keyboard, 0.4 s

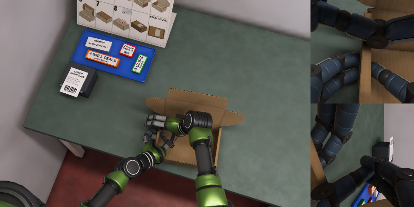R -20 1264 400, -86 44 26, -43 -90 12, 0, tips 0 5 142, 12 6 147, -12 7 147. L 11 1319 368, 16 61 77, 98 0 -19, 8, tips 0 14 144, 12 -11 145, -12 -11 145. Base. Camera 2218, 0 94 35, 100 0 0

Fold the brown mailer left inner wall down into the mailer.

R> d1 r20 w2 e1 L> f1 w1 x1 middle 0 -1 1
